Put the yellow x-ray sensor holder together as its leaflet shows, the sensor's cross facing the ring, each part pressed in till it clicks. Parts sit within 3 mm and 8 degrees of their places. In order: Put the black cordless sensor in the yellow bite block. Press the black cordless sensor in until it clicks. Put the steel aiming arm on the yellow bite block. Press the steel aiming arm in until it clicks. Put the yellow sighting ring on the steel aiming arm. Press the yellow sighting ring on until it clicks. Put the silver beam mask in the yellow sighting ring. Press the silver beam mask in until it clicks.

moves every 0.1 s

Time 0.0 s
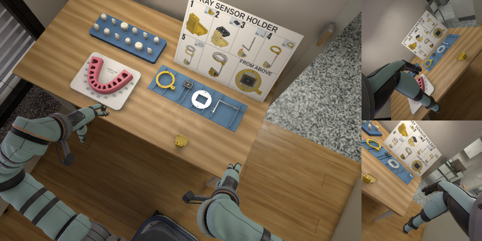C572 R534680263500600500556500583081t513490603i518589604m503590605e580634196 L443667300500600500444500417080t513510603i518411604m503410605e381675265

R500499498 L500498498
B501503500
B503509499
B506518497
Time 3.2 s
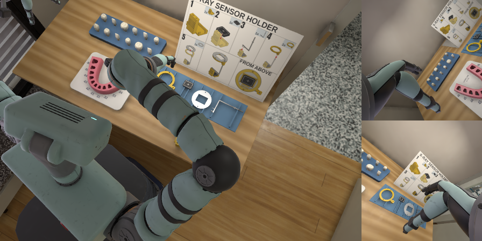C572 R488666340501600501565499576081t513490603i518589604m503590605e520618264 L401653387501600501435501424080t513510603i518411604m503410605e334660357

R502496503499500501500e497488501 L503495503499500501500e497486497
R502500501
hold
hold
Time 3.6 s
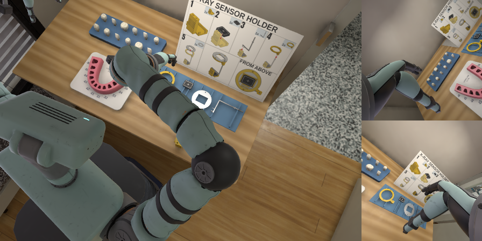C572 R488666342500600499565501576081t513490603i518589604m503590605e520615265 L401652389500600499435499424080t513510603i518411604m503410605e333657356

hold
hold
Rm500497500
Ri498500500m500480498
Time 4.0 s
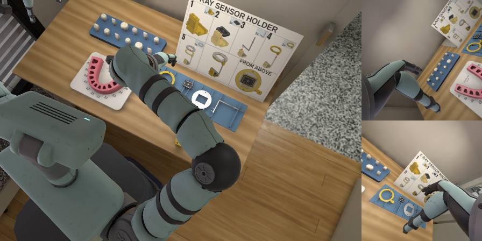C572 R488665341500600500565500576081t513490603i518589604m503587605e520615264 L401652389500600500435500424080t513510603i518411604m503410605e333657356

Ri496500500m500457483
Ri496500500m502454463
Ri497500500m502472464
Rm502490478 L500498498
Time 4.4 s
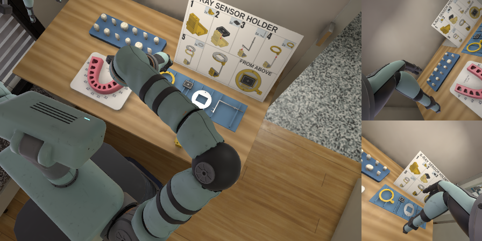C572 R489665342500600500565500576062t513490603i514589604m505539573e520615264 L401652389500600499435500424080t513510603i518411604m503410605e333657356

hold
Rm500499495
R500499499t500501500i500499500
R502504500500503500500t500507501i500494501
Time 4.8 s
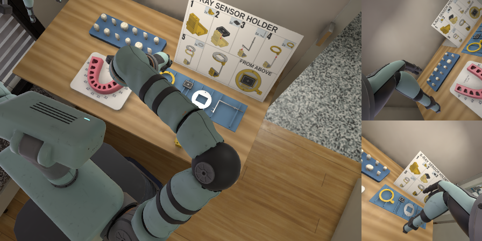C572 R489666342500600500566500575059t513491603i513587604m505537563e520615264 L401652389500600500435500424080t513510603i518411604m503410605e333657356

R504509503500507500500t500512501i500488501
R506516506500512500500t500515501i500485501
R508522509501516500500t500510501i500489501m500500499
R510525510501518500500t500501500i500499500m500499500
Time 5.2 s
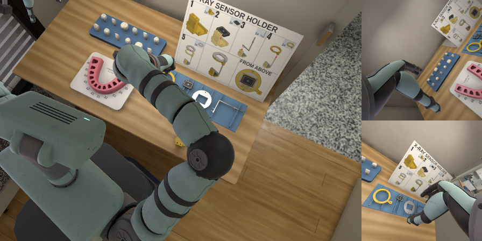C572 R492674345500600500579500561037t513505605i513572606m505537562e518617270 L401652389500600500435500424080t513510603i518411604m503410605e333657356

R510526510500519500500t500503500i500499500
R511526510500519499500t501517499i501484499m500500499
R511526510501518499500t500499500i499500500m500501500
R510525510501518500500t499498500i499503500
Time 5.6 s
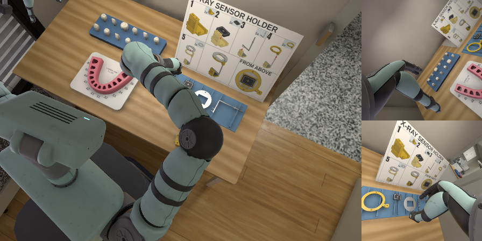C572 R496686351500600500593500536029t513510605i513568606m505537562e514622279 L401652389500600500435500424080t513510603i518411604m503410605e333657356

R510525510501519500500m500500501
R510526511501519499500
R510526511500518499500
R510526510500518500500
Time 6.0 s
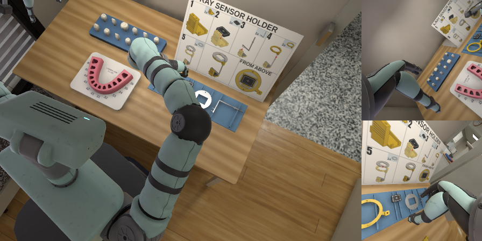C572 R501698356500600499600500508034t512507605i512572606m505537563e509630289 L401652389500600500435500424080t513510603i518411604m503410605e333657356

R510525510501518500500
R510525510501518500500
R510526510501519499500
R510526510501519499500
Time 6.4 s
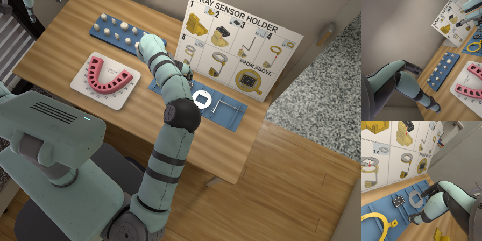C572 R505711361500600499598500478034t512507605i512572606m505537563e504642297 L402652389500600500435500424080t513510603i518411604m503410605e333657356

R510525510501518500500
R509522509501516500500
R508519507501513499500
R506514505501509499500
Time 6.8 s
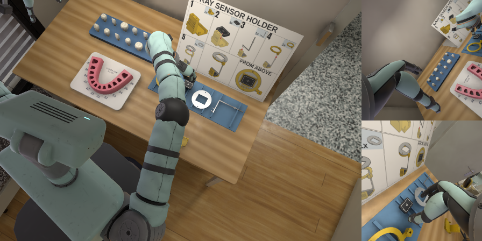C572 R509721366500600500590499457034t512507605i512572606m505537563e498655304 L401652389500600500435500424080t513510603i518411604m503410605e333657356

R504509502500507500500
R501503500
R500500498
hold
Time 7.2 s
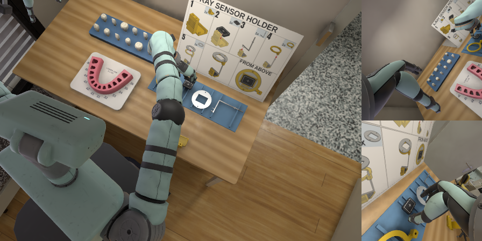C572 R510723366500600499588500453034t512507605i512572606m505537563e495660305 L401652389500600500435500424080t513510603i518411604m503410605e333657356

hold
hold
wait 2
R500497497
hold
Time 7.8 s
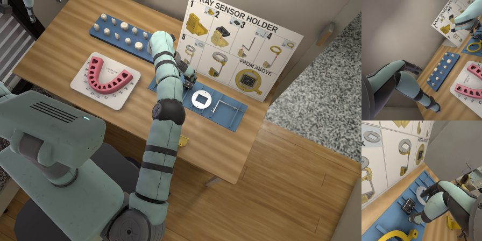C572 R510722366500600500588500453034t512507605i512572606m505537563e495660305 L401652389500600500435500424080t513510603i518411604m503410605e333657356

R500497497
hold
hold
R503506497e503511501
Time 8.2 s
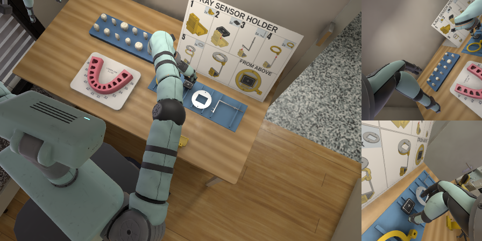C572 R510722366500600500588499453034t512507605i512572606m505537563e496659305 L401652389500600500435500424080t513510603i518411604m503410605e333657356

R506514496
R506517496
R504516497
R501513498
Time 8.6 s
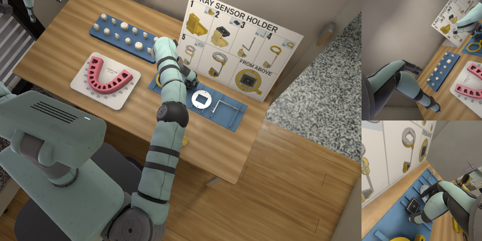C572 R512730366500600499588500453034t512507605i512572606m505537563e498665305 L402652389500600500435500424080t513510603i518411604m503410605e333657356

R500509498
R500507498
R500506498501501500500
hold
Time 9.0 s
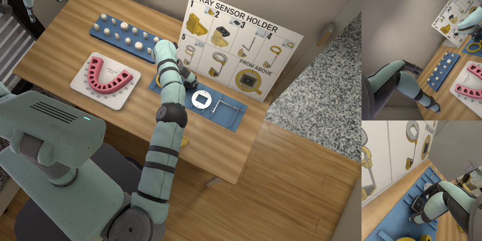C572 R512733366500600500588500452034t512507605i512572606m505537563e497668305 L401652389500600500435500424080t513510603i518411604m503410605e333657356

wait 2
Rt500503500i500497500
hold
Ri500497500
Rt500503500i500496500
Rt500503500i500495500
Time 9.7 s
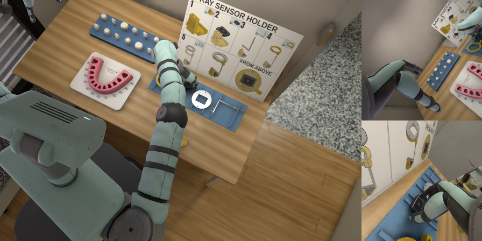C572 R512734366500600500588500452030t512510605i512568606m505537563e497668305 L401652389500600500435500424080t513510603i518411604m503410605e333657356

Rt500503500i500495500
Rt500504500i500494500
Ri500493500
Rt500502499i500496499
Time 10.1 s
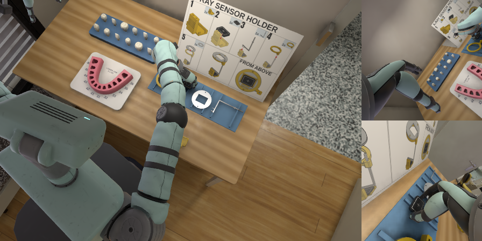C572 R512734366500600500588500452025t513512605i512563606m505537563e497668305 L401652389500600500435500424080t513510603i518411604m503410605e333657356

Rt500507499i501493499m500500498
Rt501512498i502490498m500500497
Ri502489498
Rt501513498i501488497m500500497
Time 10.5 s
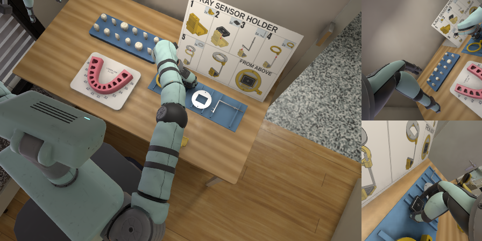C572 R512734366500600500588500452024t513513604i513562606m505537560e497668305 L401652389500600500435500424080t513510603i518411604m503410605e333657356

hold
Rm500500497
Ri501488498
hold
R500493497m500500498
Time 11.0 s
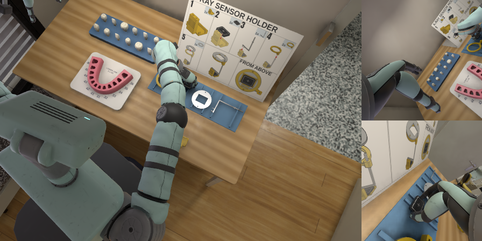C572 R512734366500600500588500452023t513513604i512562605m505537556e497668305 L401652389500600500435500424080t513510603i518411604m503410605e333657356

R500483497
R499476492
R498473481500499500500m500500498
R496478468
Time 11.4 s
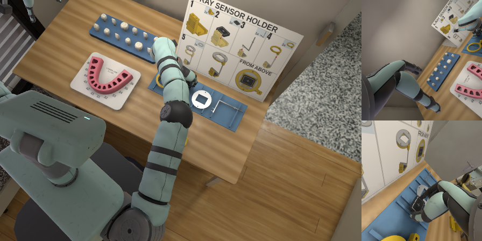C572 R511725362501600500588500453023t513513604i512562605m505537554e502658303 L401652389500600499435500424080t513510603i518411604m503410605e333657356

R495488457500499500500
R494496451499498500500m500501499
R493499449
R493499449499499500500e527491480
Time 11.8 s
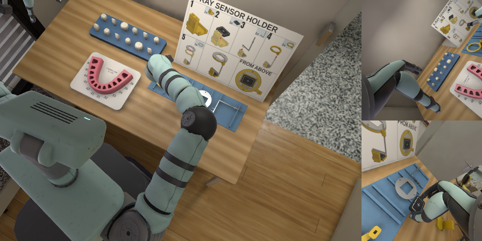C572 R509723343501600501589499455024t513513604i512562605m505538553e516646293 L402652389500600499435500424080t513510603i518411604m503410605e333657356

R493499450499499500500e524492480
R493500450499499501500e520494482
R493500450499498501500
R494500455
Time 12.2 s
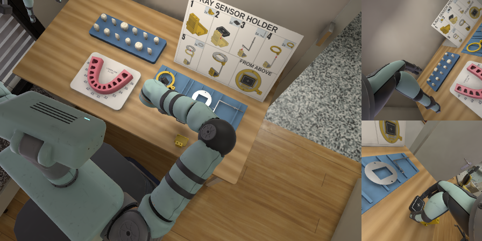C572 R505723321501600502591500458024t513513604i512562605m505538553e526643284 L401652389500600499435500424080t513510603i518411604m503410605e333657357

R495499462498499500500
R496499470
R497499478499500500500
R498500487
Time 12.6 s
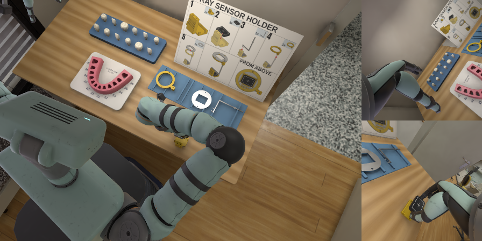C572 R504723309501600501591499459024t513513604i512562605m505538553e530642279 L401652389500600500435500424080t513510603i518411604m503410605e333657356

R499499494
hold
hold
hold
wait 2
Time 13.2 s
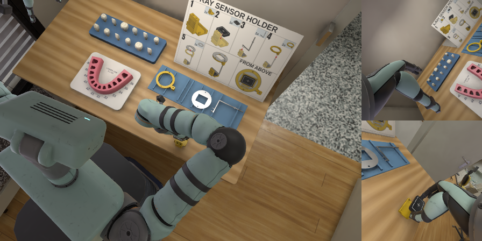C572 R503723307501600500591499459024t513513604i512562605m505538553e530642279 L401652389500600500435500424080t513510603i518411604m503410605e333657357

R500500499
hold
hold
hold
R503508498
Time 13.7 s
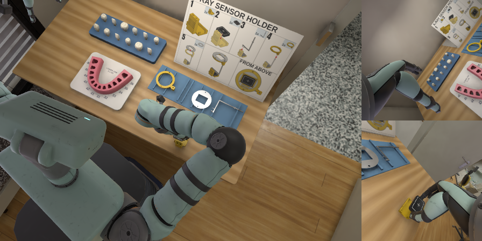C572 R503723307501600500591499459024t513513604i512562605m505538553e530642279 L401652389500600500435500424080t513510603i518411604m503410605e333657357

R505518497
R505519497499499500500
R504516497
R502512496
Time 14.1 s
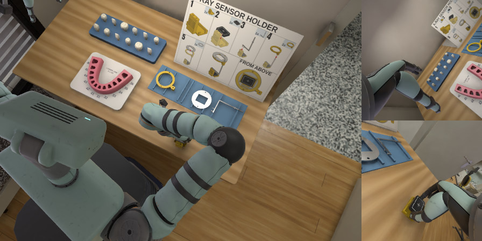C572 R505731307501600499592499460024t513513604i512562605m505538553e531647281 L402652389500600500435500424080t513510603i518411604m503410605e333657357

R499509496
R499507497
R500505498t500509499i501491498
Rt500503500i500497500
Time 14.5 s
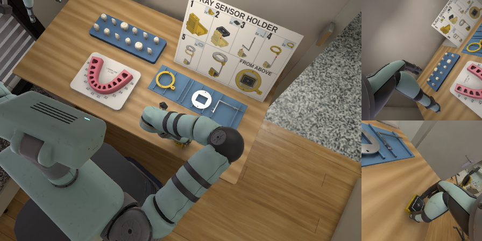C572 R505735306501600499592499460024t513513604i512562605m505538553e531650282 L401652389500600500435500424080t513510603i518411604m503410605e333657356

R500500499t500499500i500501500
Rt500499500i500501500
Rt500498500i500502500
Rt500497500i500502500
Rt500495500i500506500m500500501
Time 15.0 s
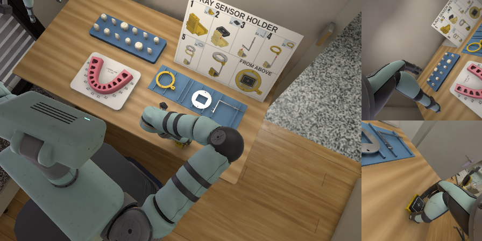C572 R505736306501600499592499460027t512511605i512565606m505538553e531650282 L401652389500600500435500424080t513510603i518411604m503410605e333657356

Rm500499505
Rt500498500i500503500m500498506
Rt500501500m500499506
R500498498i501500500m500500505
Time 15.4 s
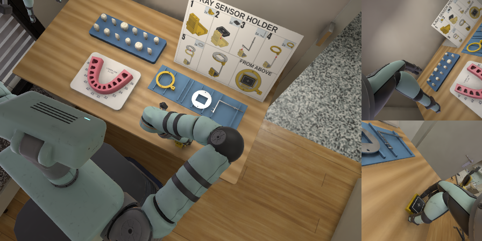C572 R505736306501600499592499460032t512508605i512569606m505536559e531651282 L401652389500600500435500424080t513510603i518411604m503410605e333657357

R500495499
R499492499t500501500
R499492499
R499493499
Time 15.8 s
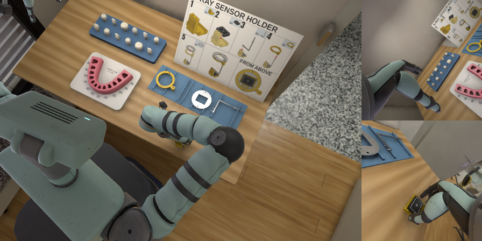C572 R505733306501600499592499460031t513509605i513569606m505536562e531649282 L401652389500600500435500424080t513510603i518411604m503410605e333657356

R499495499
R500497499
hold
Rt500503500i500498500
Rt500508500i500492500
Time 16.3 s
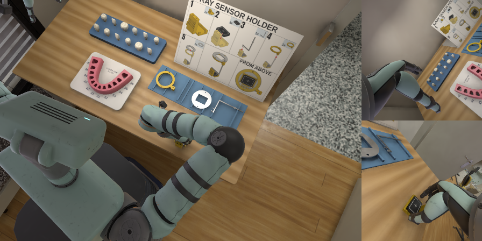C572 R505732306501600499592499460031t513510605i513569606m505536562e531648281 L401652389500600500435500424080t513510603i518411604m503410605e333657357

Rt500512500i500488500
Rt500511500i500489500
Rt500504499i500496499
Rt500500499i500497500
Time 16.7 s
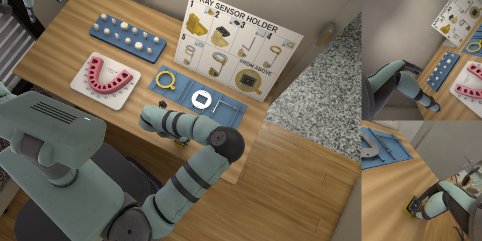C572 R504732306501600499592499460014t513521604i513557605m505536562e531648281 L401652389500600500435500424080t513510603i518411604m503410605e333657357

Rt500499500
Rt500504500i500495499
Rt500500501i500499500
Rt500501500i500499500
Rt500504499i500496499
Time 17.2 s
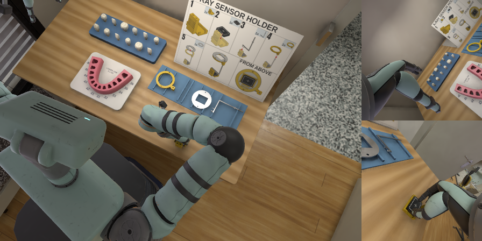C572 R504732306501600499592499460012t513521605i513555605m505536562e531648281 L401652389500600500435500424080t513510603i518411604m503410605e333657356

R500503499t500502500i500501500
R500506499i500502500
R500507498
R501510498
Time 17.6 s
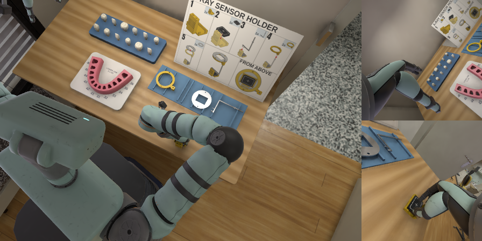C572 R504733306501600499592499460008t513525604i513554605m505536562e531649282 L401652389500600500435500424080t513510603i518411604m503410605e333657356

Rt499498501i499502501
Rt500494501i499506501
R502504498t500493501
R501499498t500492501i499507501
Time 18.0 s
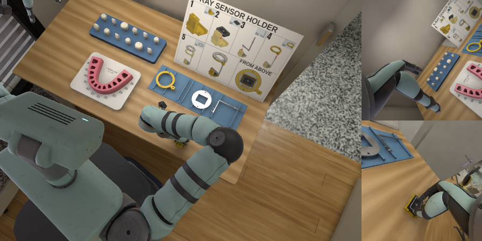C572 R504733306501600500592499460009t513524604i513554605m505536562e531649282 L401652389500600499435500424080t513510603i518411604m503410605e333657357

R501496499t500491501i499508501
R500493499i499506501
R499493498t500499500i500501500
Rt500503500i500497500
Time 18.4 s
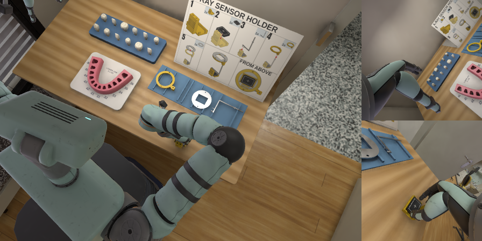C572 R505732306501600499592499460020t513516605i512562606m505536562e531647281 L402652389500600500435500424080t513510603i518411604m503410605e333657357

hold
hold
R500488499e502496496
R501476499t499503500i500495500
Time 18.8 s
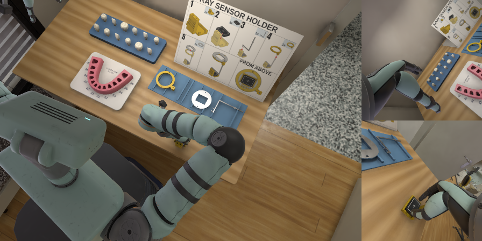C572 R504730306501600499592499460016t513520605i512559606m505536562e531647280 L402652389500600499435500424080t513510603i518411604m503410605e333657356

R508474502501495500500t500503499i501495499
R515477506501490500500t500508498i501491498m500500499
R521486509501486500500t500501500i500498500m500500501
R525496511501483500500t500502500i500496500m500500501
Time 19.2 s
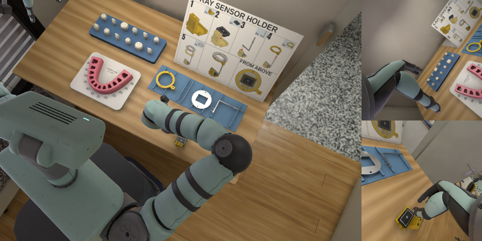C572 R510721309501600500596499473007t513525604i513552605m505536562e533638273 L401652389500600500435500424080t513510603i518411604m503410605e333657356

R527500511501481500500t501505499i501494498m500500498
R527500511502481500500t500499500i500501500m500501500
R526500511502482500500t500499501i499504501m500500501
R526500511502482500500
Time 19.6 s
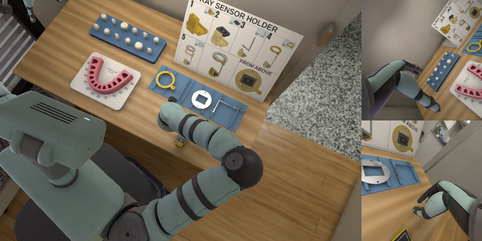C572 R522721314500600502600500500007t513525604i513552605m505537562e538637265 L402652389500600500435500424080t513510603i518411604m503410605e333657356

R527500512502481500500
R527500512502481500500i500501500
R527500511502482500500
R527500511502482500500
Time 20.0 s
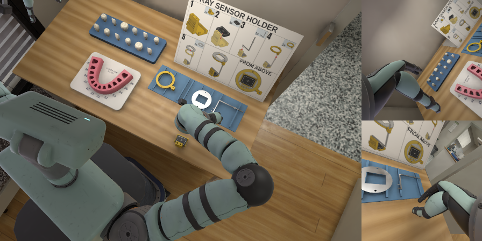C572 R534722320498600503596501528008t513524605i513554605m505536563e543639256 L401652389500600500435500424080t513510603i518411604m503410605e333657356

R527500511502481500500
R527500511502481501500
R527500512502482501500
R527500512502482500500
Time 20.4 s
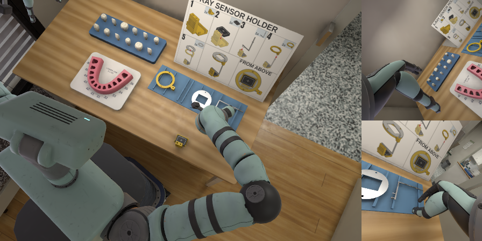C572 R545722326496600504584501554008t513525605i513554605m505536563e547642248 L401652389500600500435500424080t513510603i518411604m503410605e333657356

R527500511502482500500
R526501511502482501500
R526500512502482501500
R526500511502482501500
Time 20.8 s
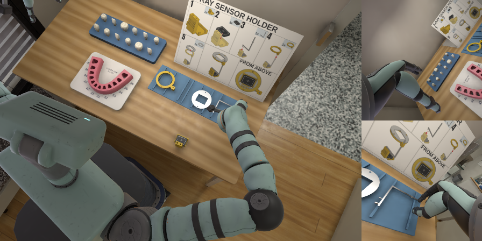C572 R556723330495600504569500572008t513525605i513554605m505536563e549646244 L402652389500600500435500424080t513510603i518411604m503410605e333657356

R523500510502484500500
R519499508502487500500
R513499505502491500500
R508499504501494500500
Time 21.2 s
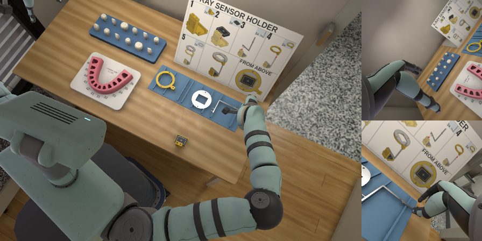C572 R565723335493600505551499586008t513525605i513554605m505536563e550650244 L402652389500600500435500424080t513510603i518411604m503410605e333657356

R504499501501497500500
hold
hold
hold
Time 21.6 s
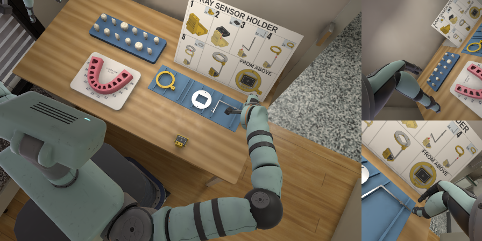C572 R567723336493600506548498588008t513525605i513554605m505536563e550650245 L402652389500600500435500424080t513510603i518411604m503410605e333657356

R499507499
R500515499499500500500
R500516499
R499515499
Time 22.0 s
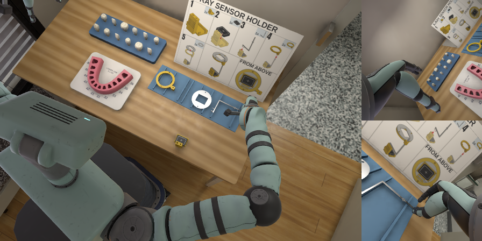C572 R567728336493600505548499588008t513525605i513554605m505536563e550653246 L402652389500600500435500424080t513510603i518411604m503410605e333657356

R499512499
R500509499
R500506499
R499505498
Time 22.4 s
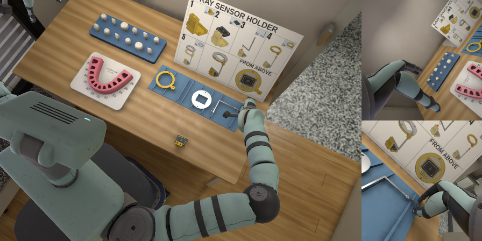C572 R567733336493600505548499588008t513525605i513554605m505536563e551656247 L402652389500600500435500424080t513510603i518411604m503410605e333657356

R499503498
hold
hold
Rt500504500i500497500
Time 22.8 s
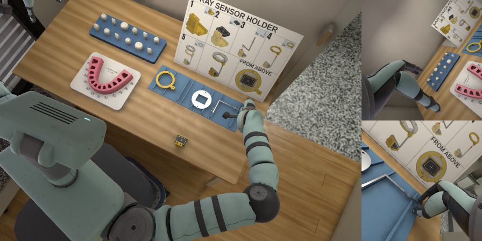C572 R567735336493600505548499588008t513525605i513554605m505536563e551656248 L402652389500600500435500424080t513510603i518411604m503410605e333657356

Rt500506500i500495500
Rt500506500i501495500
Rt500506500i501494500
Rt500506500i501495500
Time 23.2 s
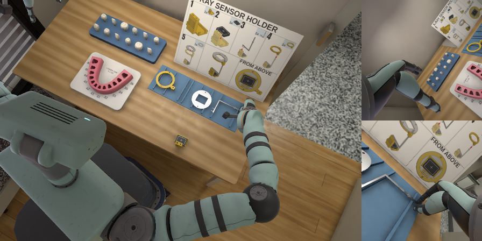C572 R567735336493600505548499588000t513532605i514547606m505536563e551656248 L402652389500600500435500424080t513510603i518411604m503410605e333657356

Rt500506500i501494500
Rt500503499i500497499m500500499
R500499499i500497498m500500498
hold
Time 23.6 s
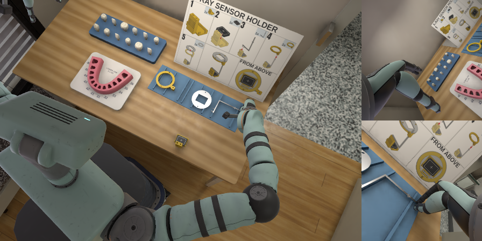C572 R567735336493600505548499588000t513533605i514546605m505537561e551656248 L402652389500600500435500424080t513510603i518411604m503410605e333657356

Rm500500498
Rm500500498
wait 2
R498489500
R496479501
